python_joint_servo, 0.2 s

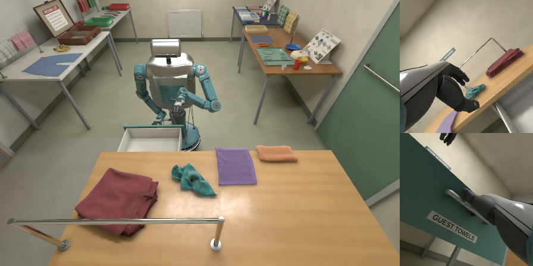R joints -13 18 -45 92 -121 -70 133, 349 -150 662, 88 -7 -47, 45 -19 87, 0, tips 65 96 80, 23 76 106, 5 84 111. L joints 52 26 -70 143 -30 -97 61, 485 63 937, 70 -6 -71, -70 6 -71, 54, tips 15 -12 125, 21 -81 125, 4 -82 125. Torso joints 195. Base. Camera 1473 217 1793, -70 1 -72, 2 100 -1
right.servo_j([-0.236, 0.310, -0.788, 1.605, -2.108, -1.224, 2.320])
right.gripper.move(0.000)
right.move_thumb(0.065, 0.096, 0.080)
right.move_index(0.023, 0.076, 0.106)
right.move_middle(0.005, 0.084, 0.111)
left.servo_j([0.913, 0.451, -1.217, 2.489, -0.529, -1.690, 1.060])
left.gripper.move(0.054)
left.move_thumb(0.015, -0.012, 0.125)
left.move_index(0.021, -0.081, 0.125)
left.move_middle(0.004, -0.082, 0.125)
torso.move(0.195)
base.move(0.000, 0.000, 0.000)

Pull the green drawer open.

right.servo_j([-0.255, 0.322, -0.793, 1.649, -2.120, -1.232, 2.304])
right.move_thumb(0.064, 0.096, 0.079)
right.move_index(0.022, 0.076, 0.103)
right.move_middle(0.005, 0.084, 0.112)
left.servo_j([0.913, 0.451, -1.218, 2.490, -0.531, -1.691, 1.060])
left.gripper.move(0.055)
